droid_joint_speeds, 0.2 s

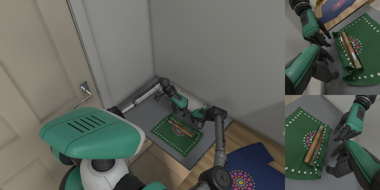R joints 77 16 -64 57 89 -66 -52, 625 -4 35, 2 2 -100, 17 99 2, 18, tips 15 24 125, 15 69 125, 6 43 74, -10 40 66, -21 39 59. L joints 62 16 -26 62 65 -87 -63, 624 114 36, 2 -1 -100, -16 99 -2, 18, tips 15 -24 124, 15 -70 126, 6 -43 74, -10 -40 66, -21 -39 60. Torso joints 196. Base. Camera -55 -398 1090, 44 54 -72, 70 -71 -10

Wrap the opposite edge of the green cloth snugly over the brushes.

[-0.10, 0.19, -0.06, 0.43, -0.23, 0.22, 0.67, 0.88, 0.001, 0.019, 0.000, 0.000, -0.025, 0.001, 0.000, 0.000, 0.000, 0.000, 0.000, 0.000, 0.000, 0.000, 0.000, -0.22, 0.07, 0.03, 0.41, -0.14, 0.09, 0.56, 0.87, 0.001, -0.016, 0.000, 0.001, 0.024, 0.001, 0.000, 0.000, 0.000, 0.000, 0.000, 0.000, 0.000, 0.000, 0.000, 0.000, 0.000, 0.000, 0.00]
